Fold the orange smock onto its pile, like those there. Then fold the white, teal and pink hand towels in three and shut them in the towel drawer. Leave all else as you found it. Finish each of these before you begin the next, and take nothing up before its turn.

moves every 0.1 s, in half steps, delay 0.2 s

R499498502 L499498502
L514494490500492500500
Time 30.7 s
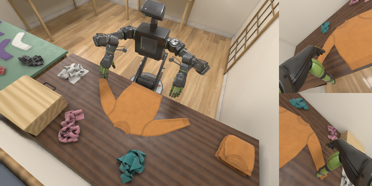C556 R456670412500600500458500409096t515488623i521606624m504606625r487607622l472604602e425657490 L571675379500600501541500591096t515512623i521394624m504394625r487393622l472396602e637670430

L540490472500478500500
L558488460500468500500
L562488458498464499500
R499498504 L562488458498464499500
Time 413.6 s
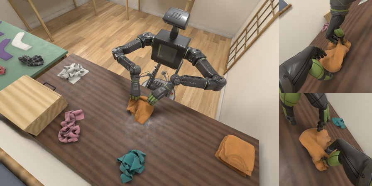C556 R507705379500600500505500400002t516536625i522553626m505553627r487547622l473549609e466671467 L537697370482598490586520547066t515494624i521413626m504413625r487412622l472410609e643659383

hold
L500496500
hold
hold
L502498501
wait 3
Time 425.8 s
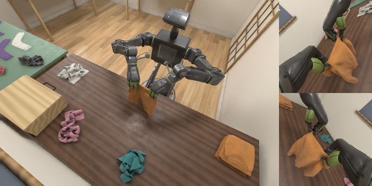C556 R504662374503598482515482403002t516536625i522553627m505553627r487547622l473549609e467654466 L530663359484599494591517538002t516464626i522446627m503448627r487453621l472451609e631644384

hold
hold
hold
R486494482491500499500 L488494482496500509500
R471488465482500497500 L475488463493500517500
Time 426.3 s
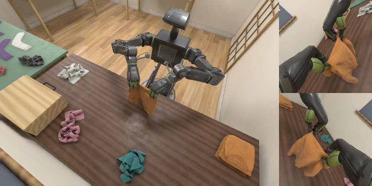C556 R504662374503598482515482403002t516536625i522553627m505553627r487547622l473549609e467654466 L530663359484599494591517538002t516464626i522446627m503448627r487453621l472451609e631644384

R464488457480500498500 L468486455490500520500
R466488458480502498500 L467486457490500520500
R467490460478502496500 L469488458492500521500e485514497
R466492458478500496500 L471490457492500521500
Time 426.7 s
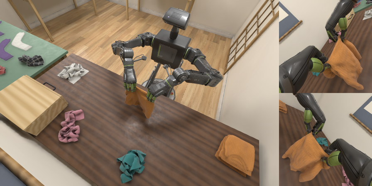C556 R497660365505595469514469406002t516536625i522553627m505554627r487547622l473549609e467657465 L523661350471595488588531537002t516464626i522446627m503448627r487453621l472451609e628648383

R467498457480500498500 L474496454490500520500
R471504455480500498500 L472504453492500519500
R472508453480500498500 L473508451493498517500
R471510455480500498500 L475510453493498517500
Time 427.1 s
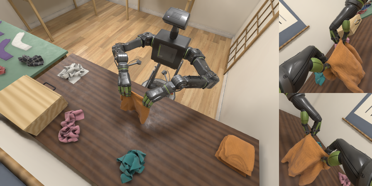C556 R490660354507589455513455412002t516537625i522553627m505554627r487547622l473549609e468662463 L517661339458589483582546534001t516463626i522446627m503448627r487453621l472451609e624652382

R473510459480500498500 L477510457492500519500
R479512468482500497500e510520490 L481512464493500517500
R488514482490502497500e505516496 L490514480495500511500
R500516497e499512504 L498516499
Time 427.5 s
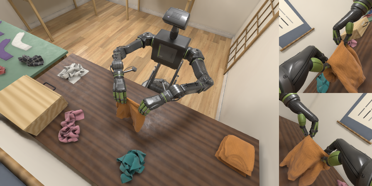C556 R484663344509582444512443419002t516537625i522553627m505554627r487547622l473549609e471667460 L511664329447582478576557532000t517462626i522446627m503450627r487453621l472451609e619659381

R507516510497500500500 L506516512
R510514520 L510514520
R515518528502500501500 L515516528
R520510534 L519510536501500498500
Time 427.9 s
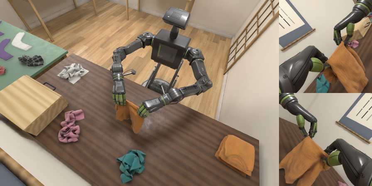C556 R485666344509581442512441420002t516537625i522553627m505554627r487547622l473549609e470669461 L511667330446581477575559531000t517462626i522446627m503450627r487453621l472451609e620661381

R523508541503500500500 L524508539502500497500e539492501
R523506543504500501500 L524506542502500497500
R523506543504498501500 L523506543502500497500
R524510542 L523510543
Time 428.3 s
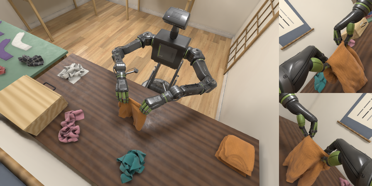C556 R489669352508582443512442419002t516537625i522553627m505554627r487547622l473549609e466672467 L515670337447582478575558532000t517462626i522446627m503450627r487453621l472451609e627661381

R524510542503500500500 L523512543501500496500
R526512543503500500500 L525514545
R525516545504500501500 L525514545502500497500
R523518546 L525516545502500497500
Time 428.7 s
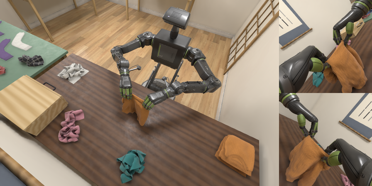C556 R494672362508583445512445418002t516537625i522553627m505554627r487547622l473549609e462674474 L521673347449583478577556532000t518462626i522445627m503451627r487453621l472451609e637661382

R526516546503500500500 L525518545t504454473
R524516542503498500500 L524518542502500497500
R516508526 L515510528
R505502511 L505502511
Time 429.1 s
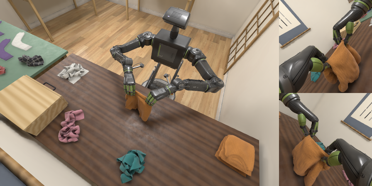C556 R499676371508584447512446416002t516537625i522553627m505554627r487547622l473549609e459677479 L526677356451584479578554533000t518461626i522445627m503451626r487453621l472451609e643664383

hold
R500498500502500501500
hold
R503496502500500500500
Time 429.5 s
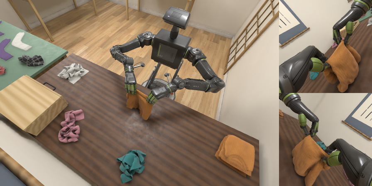C556 R500677372508585448513447416002t516537625i522553627m505554627r487547622l473549609e459678480 L526678357451585480578553533000t518461625i522445627m503451626r487453621l472451609e644664383

hold
R500498503
hold
hold
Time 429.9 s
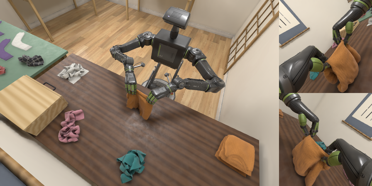C556 R500677372508585448513447416002t516537625i522553627m505554627r487547622l473549609e459678480 L526678357451585480578553533000t518461625i522445627m503451626r487453621l472451609e644664383

hold
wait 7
R508508513 L510508514e510500503
R516518526e492508519 L515518528500500497500e517502504
R518522533503500500500 L518522533
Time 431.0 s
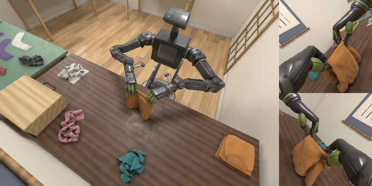C556 R500677372508585448513447416002t516537625i522553627m505554627r487547622l473549609e459678480 L526678357451585480578553533000t518461625i522445627m503451626r487453621l472451609e644664383

R517518534 L517520532500502497500
R518522533503500500500 L517524532
R517522532 L517522532501500498500
R518522530503500500500 L517522532501500498500
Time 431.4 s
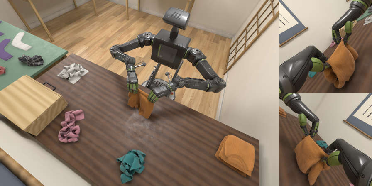C556 R503682378508586449513448415002t516537625i522553627m505554627r487547622l473549609e458679484 L530682363452586480579552533000t518461625i522445627m503451626r487453621l472451609e648665384

R518522530 L516522529502500497500
R518522530503498500500 L516522529
R516524529504498501500 L516522529501502496500
R515524528 L515524528
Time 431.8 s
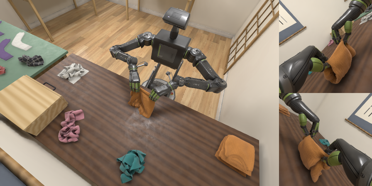C556 R508688385508586450512450414002t516537625i522553627m505554627r487547622l473549609e457683488 L534688370454587481580550533000t518461625i522445627m503451626r487453621l472451609e652669386

R513524527503500500500 L513524527502500497500
R514524525504500501500 L513524527502500497500
R516522526 L515524528501500496500
R516522526504500501500 L516524526
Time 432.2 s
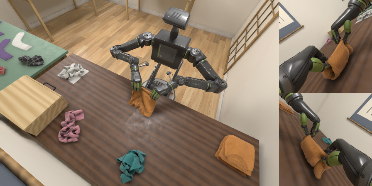C556 R510693390508588452513452413002t516537625i522553627m505554627r487547622l473549609e457685491 L536693375456588482581548533000t518461625i522445627m503451626r487453621l472451609e654671386

R515524528 L514524525502500497500
R516526526503500500500 L513524527502500497500
R514526525503500500500 L513526527501500496500
R513526524504500501500 L514526525e511508505
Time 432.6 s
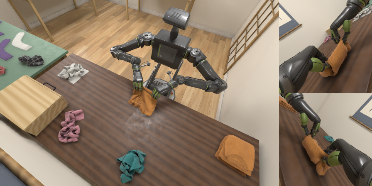C556 R513698396507589455513454412002t516537625i522553627m505554627r487547622l473549609e457688493 L539699381458589482582546534000t518461625i522445627m503451626r487453621l472451609e656674388

R514526525 L514526525502500497500e509504504
R514526525502500501500 L513528524502500497500
R513524524503500500500 L511526523
R508514516 L507514515501500498500
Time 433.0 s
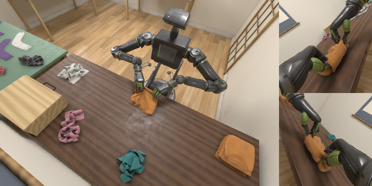C556 R516704401507590457513456411002t516537625i522553627m505554627r487547622l473549609e457691496 L542705386460590483583544534000t518461625i522445627m503451626r487453621l472451609e658676389

hold
hold
L502498501
hold
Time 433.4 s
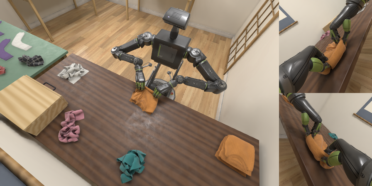C556 R518708404507591458513457410002t516537625i522553627m505554627r487547622l473549609e457693498 L544709389461591484584542535000t518461625i522445627m503451626r487453621l472451609e659678389

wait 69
R495504497497498500500 L496504495498500503500
R490510490494498501500e499500509 L493510490497500505500
R488512486494500501500 L489512487498498506500
R486506482493500500500 L489510485498498506500
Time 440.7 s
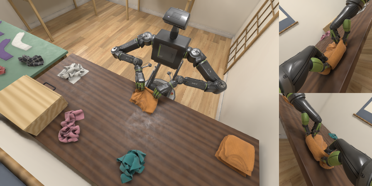C556 R517709403507590457514456411002t516537625i522553627m505554627r487547622l473549609e457693499 L543710388459590483583544534000t518461625i522445627m503451626r487453621l472451609e659679390

R484504478 L485506480
R480502476 L480502476
R477500474 L477500474
R475500473 L477500471
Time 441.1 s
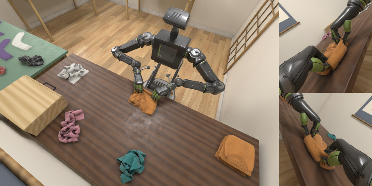C556 R514711399507588454514453413002t516537625i522553627m505554627r487547622l473549609e457694499 L540711384457588482582547534000t518461625i522445627m503451626r487453621l472451609e658681390

R477498471 L477500471
R478500472 L477500471
R477500474 L477500474
R475498473 L477500474
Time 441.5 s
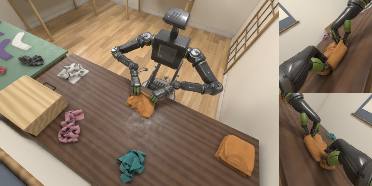C556 R509711392507588454514453413002t516537625i522553627m505554627r487547622l473549609e457693497 L535711378457588482582547534000t518461625i522445627m503451626r487453621l472451609e653681388

R477498471 L475500473
R477498471 L477498471e477488491
R475498470 L475498470
R475498470 L474498467500500500500
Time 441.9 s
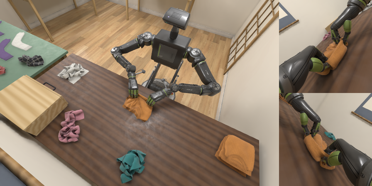C556 R504711386507589454514453413002t516537625i522553627m505554627r487547622l473549609e457691494 L530712372457588482582547534000t518461625i522445627m503451626r487453621l472451609e648680386

R476500468502500501500 L474500467501500498500
R474498467 L474498467
R473498466502500501500e502482477 L473498466
R473498466e502480477 L473498466501500498500
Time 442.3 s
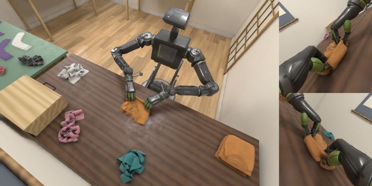C556 R497711378507589455514454412002t516537625i522553627m505554627r487547622l473549609e458689489 L524712363458589482582546534000t518461625i522445627m503451626r487453621l472451609e641677383

R473498466 L473498466
R473498466502500501500 L473498466500500497500
R474498467 L473500466
R476498468 L476498468
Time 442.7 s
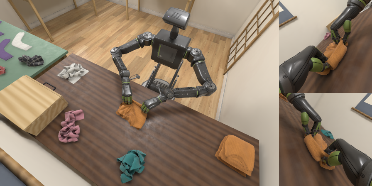C556 R491711370506590456514456412002t516537625i522553627m505554627r487547622l473549609e459685484 L518712356459590483583544534000t518461625i522445627m503451626r487453621l472451609e633674382

R486498482500500500500 L486498482
R496498495 L496498495
hold
R502498501
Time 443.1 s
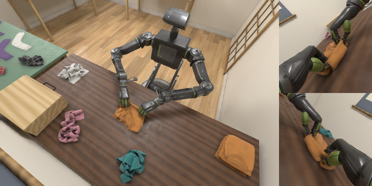C556 R488711366506590457515456411002t516537625i522553627m505554627r487547622l473549609e460684481 L514711351460590483583544534000t518461625i522445627m503451626r487453621l472451609e629672381

hold
Rt505545475i496472486
Rt503532485i497483493m499492495r499507501l498506501 Lt501468484i498518493m501504496r499493501l498494501
Rt500504497i499504499m499509498r499517501l497515501 Lt498496496i499498498m501489498r499485501l498481501
Rt499483500i500519499m499523500r499525500l499528500 Lt497518500i499483500m501479500r500477501l500474500
Rt501479500i503521499m500520499r500518500l501522499 Lt497523500i498480498m501476500r500478500
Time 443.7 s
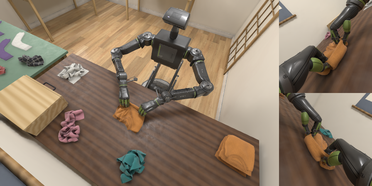C556 R488711366506590456514456411002t515537625i521554627m505554627r487548622l473550610e460684481 L514711351459590483583544534000t518461625i522445627m503451626r487452621l472450610e629673381

Rt501477500i502521498m500515499r502509499 Lt497525499i499481497m501478500r501486499l502488499
Rt500489499i501509499m500504499r501507499l502505499 Lt499511499i500491498m500490499r501492499l501495499
Rt500498500i500501500 Lt500502500i500499500m500498500
Rt500502500m500499500
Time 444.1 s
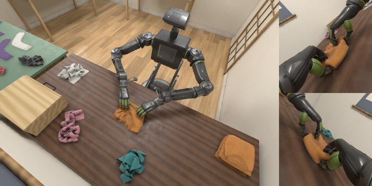C556 R488711366506590456514456411040t515519625i521574626m504575626r487571622l472575610e460684481 L514712351460590483583544535040t515480625i521426626m504426625r487427622l472425610e629673381

Rl500501500 Lt500495500i500500501m500499500r500503500l500502500
Lt501491499i500502500m500501500r500504500l500503500
Lt501490499i500503500l500504500
Lt500494499i500502499
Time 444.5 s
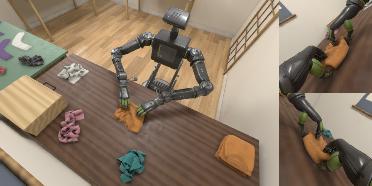C556 R488711366506590456514456411043t515517624i521576626m504575625r487576621l473578609e460684481 L514712351460590483583544534043t515481625i521424626m504423625r488426621l472424609e629673381

Lt500498500m500501500r500502500l500502500
Lm500501500r500502500l500502500
hold
Lt500501500
Li500500501
Lt500501500
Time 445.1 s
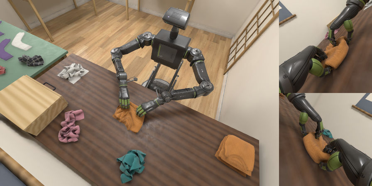C556 R488711366506590456514456411043t515518624i521576626m504575625r487576621l473578609e460684481 L514712351459590483583544534035t515475624i521426625m504425625r488430621l472428609e629673381

hold
Lr500501500
Ll500501500
L500500503
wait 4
R500488507503502500500 L505488503502500497500
R501478513507502500500 L510478507503500495500
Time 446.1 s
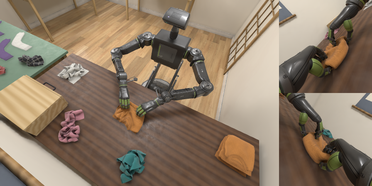C556 R488711366506590456514456411043t515518624i521576626m504575625r487576621l473578609e460684481 L514712351459590483583544534035t515475624i521426626m504425625r488431621l472429609e629673382

R501472513507500500500 L513474507502500494500e504470498
R501474513507500500500 L513474507502500494500e506472499
R498472513506500502500 L512472504502500494500t500507501i500499500m500499500r500493500l500493500e506472499
R495472514507500500500 L513472499505498493500
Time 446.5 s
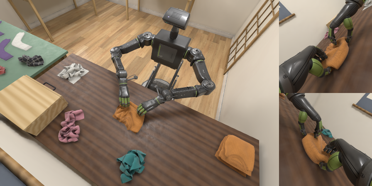C556 R488706368506592461514460409043t515518624i521575626m504575625r487576621l473578609e459680481 L517707352463592484585540535035t515475624i521426626m504425625r488431621l472429609e630668381

R486468512514506500500 L519468491508494486500
R477460511522510504500 L520458482510490480500t500502500
R475460511525512503500 L524456477511490478500
R471460513526512501500 L527454473512488477500
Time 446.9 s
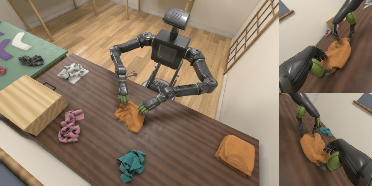C556 R485700371504595471511470405043t515518624i521575626m504575625r487576621l473578609e458675480 L520701350473596488586530541042t515482625i521425626m504424625r488424621l472422609e629660381

R469458512528512503500 L528454471512488477500
R472460512525512503500 L525458476511490478500
R484474508515508503500 L516472484505492486500
R495490504504502501500
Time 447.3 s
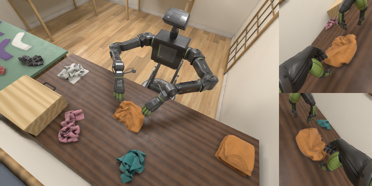C556 R479692374501599487503487401043t515518624i521575626m504575625r487576621l473578609e460668476 L526693345488599494586513549042t515482625i521425626m504424625r488424621l472422609e626654382

hold
L500500503500500500500
B501500500
B508500500
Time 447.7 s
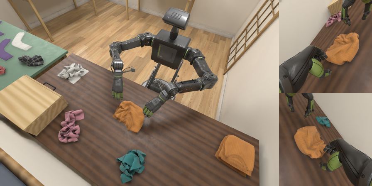C556 R477691375500600492501492400043t515518624i521575626m504575625r487576621l473578609e461665475 L527691344493600495585509551042t515482625i521425626m504424625r488424621l472422609e624651382

B520500500
B533500500
B543500500
B547500500
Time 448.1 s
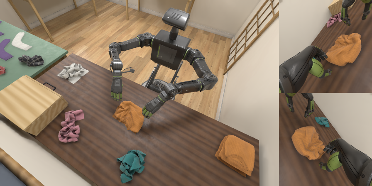C556 R475690371500600491501491400043t515518624i521575626m504575625r487576621l473578609e459665471 L525690340492600495585509551042t515482625i521425626m504424625r488424621l472422609e622652379

B545500500
B538500500
L506490509 B526500500
B512500500
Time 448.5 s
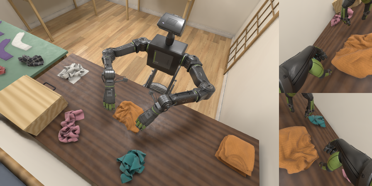C556 R465692352501600492501492400043t515518624i521575626m504575625r487576621l473578609e450665454 L515692321493600496585508551042t515482625i521425626m504424625r488424621l472422609e613652362

hold
hold
hold
hold
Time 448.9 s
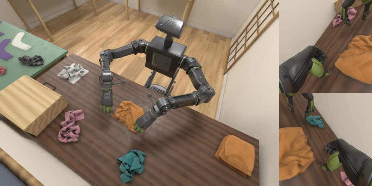C556 R463690349500600491501491400043t515518624i521575626m504575625r487576621l473578609e446664449 L513690318492600495585509551042t515482625i521425626m504424625r488424621l472422609e610651356

hold
hold
hold
hold
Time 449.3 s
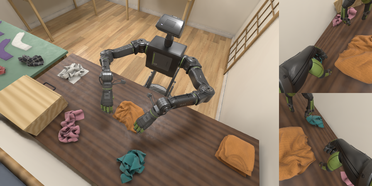C556 R463691348500600492501492400043t515518624i521575626m504575625r487576621l473578609e446665449 L513691318493600496585509551042t515482625i521425626m504424625r488424621l472422609e610652356

hold
R508512496510506500500t500503500i500496500m500497500r500497500l500497500 L491512499506496492500t500496500i500505500m500503500r500503500l500504500
R514526490520510500500t500505500i500494500m500495500r500496500l500495500 L482528497512490484500t500494500i500506500m500505500r500505500l500505500
R517532487523512499500r500496500 L476536495513488482500l500505500
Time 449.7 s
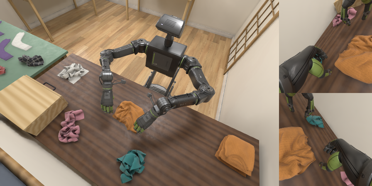C556 R463691349500600492500492400043t515518624i521575626m504575625r487576621l473578609e446665449 L513691318493600496585508552042t515482625i521425626m504424625r488424621l472422609e610651356

R514530490523512499500t499504500m500496500r500496500l500496500 L479532495511488481500t500497499m500501500r500504500l500503500
R516528492523512499500t500503500i500497500m500499500l500498500 L481530496511488481500t500490498i500506499m500502500
R515528493520510500500t500510498i500494498m500497499 L484530498510490483500t500499500i500500499
R511528495512506501500t500502500i500498500m500499500 L490530500508494489500i500499500
